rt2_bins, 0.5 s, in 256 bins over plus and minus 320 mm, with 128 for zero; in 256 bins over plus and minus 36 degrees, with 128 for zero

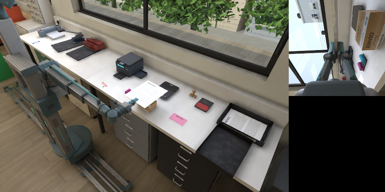R 313 -740 165, 100 -4 -2, -2 0 -100, 3. Base. Camera -421 -1460 1101, 57 49 -66, 65 -76 -1

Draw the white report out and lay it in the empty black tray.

0 128 128 128 128 128 128 255 127 65 128
